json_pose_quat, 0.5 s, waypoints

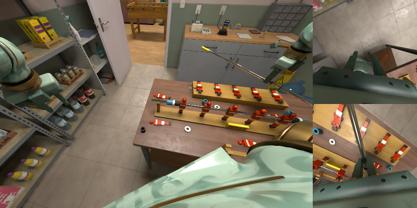R 301 -713 195, 4 -3 -100, 15 -99 4, 13. L 500 218 213, 19 6 -98, 32 -95 0, 42. Base. Head -23 50. Camera 126 -31 521, 59 -25 -77, -39 -92 0
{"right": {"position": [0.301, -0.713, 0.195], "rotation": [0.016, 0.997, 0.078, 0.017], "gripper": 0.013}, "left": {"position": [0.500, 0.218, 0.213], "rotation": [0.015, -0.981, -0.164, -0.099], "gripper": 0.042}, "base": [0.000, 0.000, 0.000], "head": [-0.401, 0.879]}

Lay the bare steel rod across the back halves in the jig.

{"right": {"position": [0.366, -0.682, 0.195], "rotation": [0.008, 0.934, 0.358, 0.003], "gripper": 0.000}, "left": {"position": [0.500, 0.219, 0.213], "gripper": 0.043}}
